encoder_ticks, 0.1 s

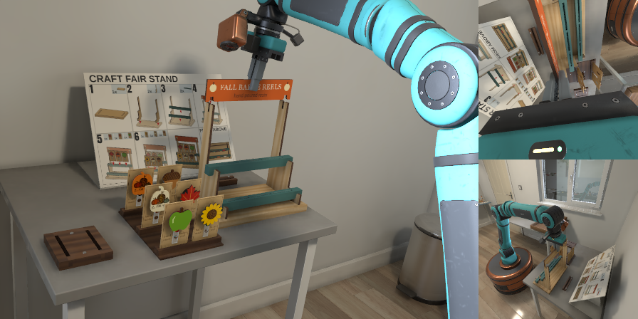R joints -15 19 66 10 96 -96, 798 237 303, -6 16 -98, -93 -37 0, 4. Camera -310 552 518, 91 -25 -33, -22 -97 13
1877,2259,2798,2161,3144,960,4

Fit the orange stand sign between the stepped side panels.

1877,2258,2801,2161,3140,965,0
